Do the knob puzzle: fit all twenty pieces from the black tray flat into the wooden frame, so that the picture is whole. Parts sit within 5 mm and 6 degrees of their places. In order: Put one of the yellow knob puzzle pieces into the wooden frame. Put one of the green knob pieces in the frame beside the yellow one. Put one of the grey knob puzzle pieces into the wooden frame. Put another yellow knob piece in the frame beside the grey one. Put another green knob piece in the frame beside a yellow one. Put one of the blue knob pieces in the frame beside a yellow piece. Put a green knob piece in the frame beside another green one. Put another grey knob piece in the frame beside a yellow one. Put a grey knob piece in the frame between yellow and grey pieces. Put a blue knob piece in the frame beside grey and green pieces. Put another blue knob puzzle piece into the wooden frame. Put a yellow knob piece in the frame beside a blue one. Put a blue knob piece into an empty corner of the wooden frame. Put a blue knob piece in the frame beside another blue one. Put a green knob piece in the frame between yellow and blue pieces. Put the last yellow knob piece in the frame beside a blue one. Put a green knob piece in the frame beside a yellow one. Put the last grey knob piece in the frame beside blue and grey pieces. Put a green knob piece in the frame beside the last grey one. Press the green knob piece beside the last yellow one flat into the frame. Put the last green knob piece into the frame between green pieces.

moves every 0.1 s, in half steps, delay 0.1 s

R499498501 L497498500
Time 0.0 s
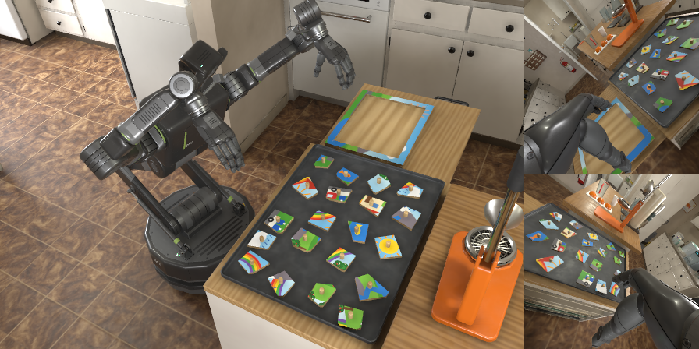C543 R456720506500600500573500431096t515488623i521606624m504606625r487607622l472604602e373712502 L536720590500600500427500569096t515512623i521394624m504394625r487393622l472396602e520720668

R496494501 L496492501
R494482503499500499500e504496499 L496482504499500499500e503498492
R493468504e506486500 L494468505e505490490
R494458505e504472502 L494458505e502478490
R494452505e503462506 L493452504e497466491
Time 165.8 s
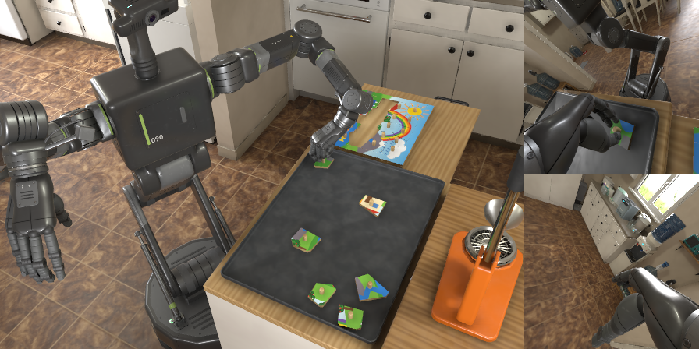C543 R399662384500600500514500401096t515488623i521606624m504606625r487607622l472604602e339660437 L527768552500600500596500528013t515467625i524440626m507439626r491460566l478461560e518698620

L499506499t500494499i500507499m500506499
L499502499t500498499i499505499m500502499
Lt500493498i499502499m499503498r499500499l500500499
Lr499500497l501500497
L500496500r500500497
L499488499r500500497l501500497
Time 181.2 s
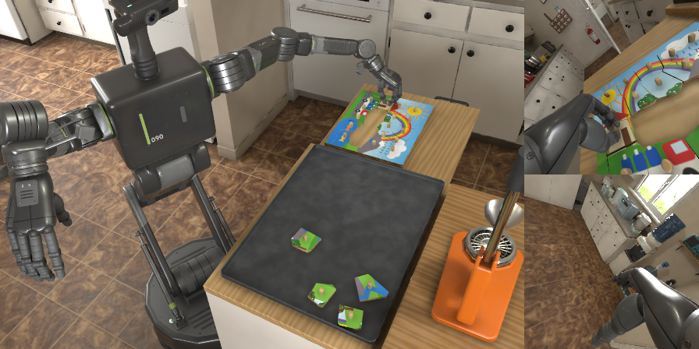C543 R399662384500600500514500401096t515488623i521606624m504606625r487607622l472604602e339660437 L595776634503600498410504543004t515466624i523447626m506445625r490458558l478459552e499709634

Lt500501500i500499500m500499500
hold
Lt500502500i499498500m500498500
L500496497t500502500i500497500m500497500
L500486497t500505500i500494500m500493500r500500501l500500501
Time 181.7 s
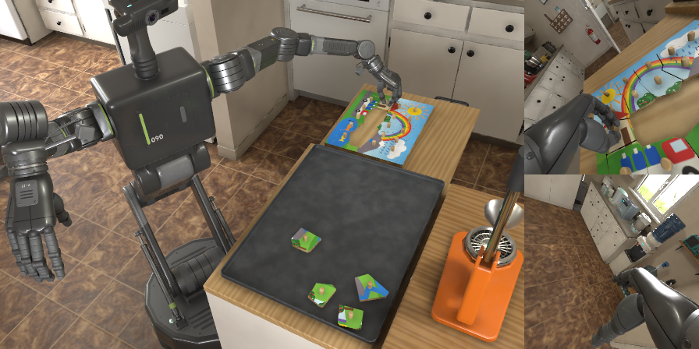C543 R399662384500600500514500401096t515488623i521606624m504606625r487607622l472604602e339660437 L595776634504600498410504543008t515467624i523445626m506444625r490458558l478459552e499709635

L499472496t500510500i500487500m500490500r500502503l501501504
L495454486t500506500r500502504l500501503
L490444469500502500500t500502500i500493500r500502504l500500503
L481450433500504500500r500501503l500500503
L473464402501506501500m500499500r500500502l501500502
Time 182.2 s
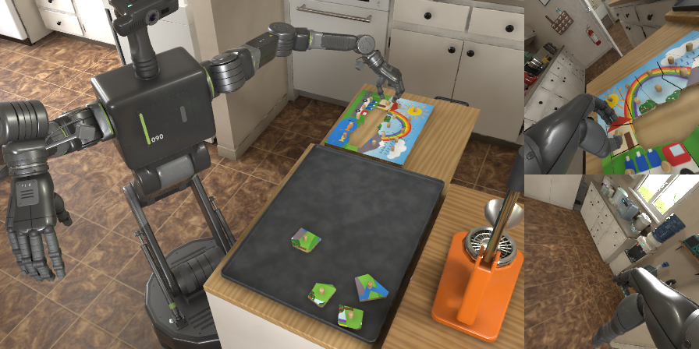C543 R399662384500600500514500401096t515488623i521606624m504606625r487607622l472604602e339660437 L594769632504600498410504543028t515475624i523432626m506433625r490460562l478460556e496705637

L467478374501508501500r500500502l501500502
L465484363501508501500i500501500r500500502
L460486359500508503500
L462486360500510503500r500499501l500501501e520462489
L460488359500510503500e525468485
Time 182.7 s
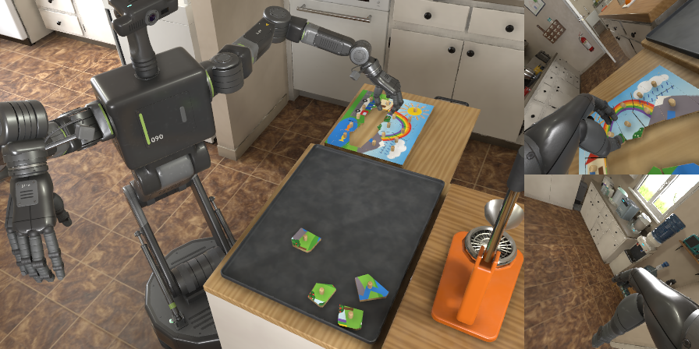C543 R399662384500600500514500401096t515488623i521606624m504606625r487607622l472604602e339660437 L586763602503600500413503549027t515475624i523432626m506432626r490460565l479460559e494692639

L462488357500508503500e533476480
L460486359500508503500e543488473
L462486357501508501500e546502470
L460488359501508501500
L460492359500508500500
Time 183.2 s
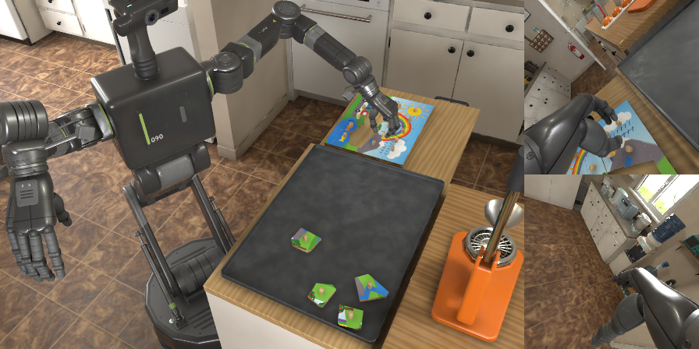C543 R399662384500600500514500401096t515488623i521606624m504606625r487607622l472604602e339660437 L576760567501600500417501556027t515475624i523433626m506432626r490460566l478461560e503687634

L462492360499508501500
L459496357499510501500
L460498362500510500500
L460498362500508500500
L460498362500508500500
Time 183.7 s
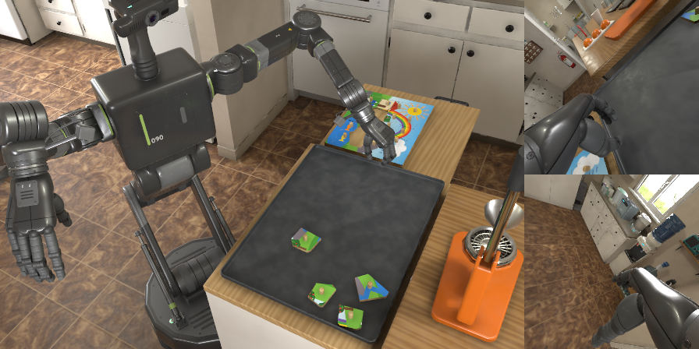C543 R400662384500600500514500401096t515488623i521606624m504606625r487607622l472604602e340660437 L565759532500600500422500562027t515475624i523433626m506432626r490460566l478461560e519691619

L460498362500508500500
L460498362499508499500
L460498362499510499500e548512378
L459498360500510500500
L460494362500508500500
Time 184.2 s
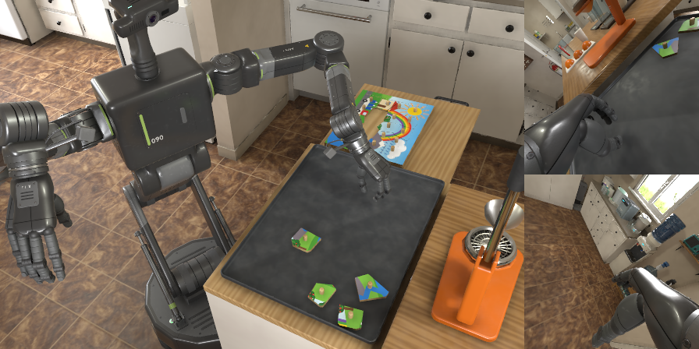C543 R400662383500600500514500401096t515488623i521606624m504606625r487607622l472604602e340660437 L555760497500600500426500568027t515475624i523433626m506432626r490460566l478461560e534696592

L459498363500508500500
L460496362499510499500
L459498363499510499500
L459498363499508499500e484506369
L460496364499508499500e473500369
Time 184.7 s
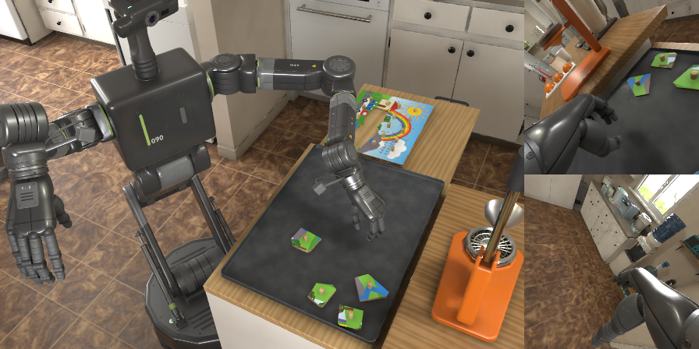C543 R400662383500600500514500401096t515488623i521606624m504606625r487607622l472604602e339660437 L546759461500600501432500573027t515475624i523433626m506432626r490460566l478461560e538699558

L460494364499508499500
L460496364499510499500
L462500366499508499500
L466502376499508499500
L469506394497506500500
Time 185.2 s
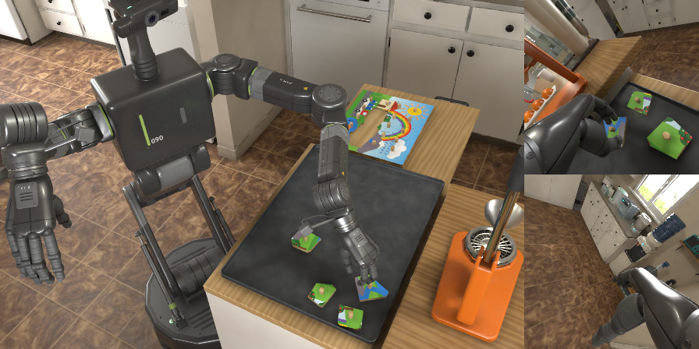C543 R399662383500600500514500401096t515488623i521606624m504606625r487607622l472604602e339660437 L534760423500600501438499579027t515475624i523433626m506432626r490460566l478461560e522701519

L480516429497504500500
L489524459
L499524484499502499500
L503514497
hold
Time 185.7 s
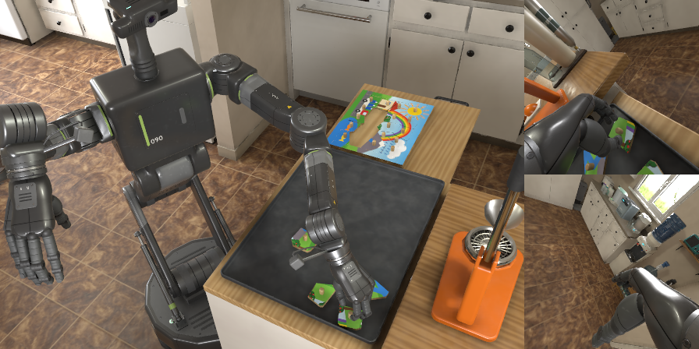C543 R399662383500600500514500401096t515488623i521606624m504606625r487607622l472604602e339660437 L530764409500600501441500581027t515475624i523433626m506432626r490460566l478461560e512705508

hold
hold
hold
hold
L500498506
L501498507
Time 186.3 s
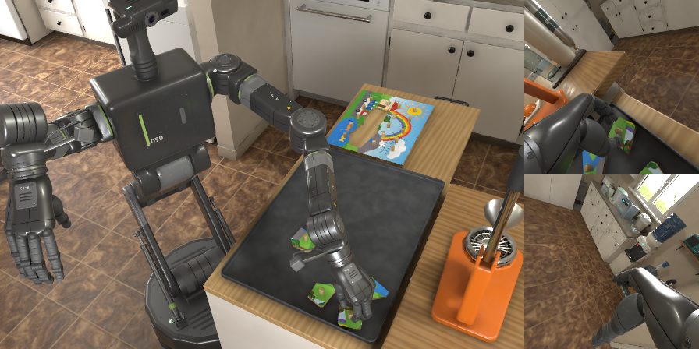C543 R399662383500600500514500401096t515488623i521606624m504606625r487607622l472604602e339660437 L530765409500600500441500581027t515475624i523433626m506432626r490460566l478461560e512705508

L503498509
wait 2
L500498503
hold
L500502503t500495500i500507500m500506500
L499510501
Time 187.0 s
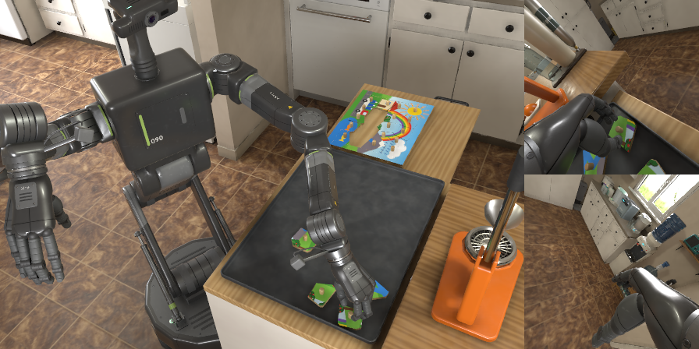C543 R399662383500600500514500401096t515488623i521606624m504606625r487607622l472604602e339660437 L531765410500600500441500581027t515475624i523433626m506432626r490460566l478461560e513705509

L499516501t500495500i500507500m500506500
L500518500t500496500i500507500m500506500
L501516501t500496500i500507500m500506500
L500510503t500496500i500508499m500506500
L500504503t500495500i500506499m500506499
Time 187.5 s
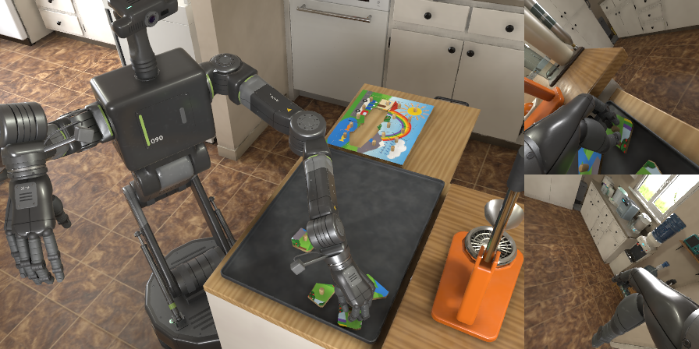C543 R399662383500600500514500401096t515488623i521606624m504606625r487607622l472604602e339660437 L530769410500600500441500581009t515467624i524444626m506442626r490460566l478461560e512707508

Lt500498499i500502499m500502499
Lt500494498i499503499m500503498r500500499l501500499
Lt500492497r500500497l501500497
L501492504t501492498i499504499m499504499e501490499
L501482504r500500497l501500497
